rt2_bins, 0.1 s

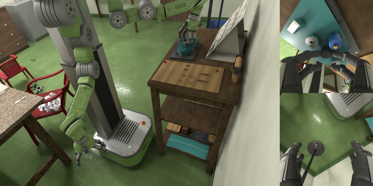R 176 -429 689, 0 0 -100, 60 80 0, 126, tips 18 -74 147, 18 74 147, -18 74 147, -18 -74 147. L 408 388 927, -25 -24 -94, 77 -63 -4, 27, tips 18 21 131, 18 -22 131, -18 -19 130, -18 19 130. Base. Camera 692 -651 1483, -42 61 -67, 88 45 -14

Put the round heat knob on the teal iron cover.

0 128 128 128 128 128 128 0 128 128 128 128 128 128 128 128 128 128 128 128 128 128 128 128 128 128 198 128 128 128 128 128 128 128 128 128 128 128 128 128 128 128
